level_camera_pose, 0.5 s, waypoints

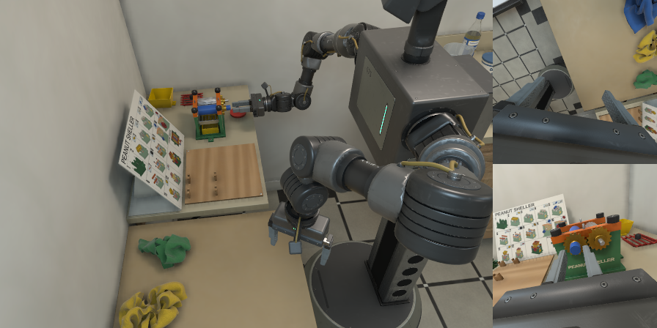R -101 956 1322, -100 0 -9, -9 0 100, 31. L 78 746 475, 0 100 0, -89 0 45, 110. Base. Camera 1059, -4 70 71, 100 6 0
R475739580400500491491500600031 L519686369500600500411500545110 B500500500

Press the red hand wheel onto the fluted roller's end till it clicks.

R486738585404524486496537593086 L520686369
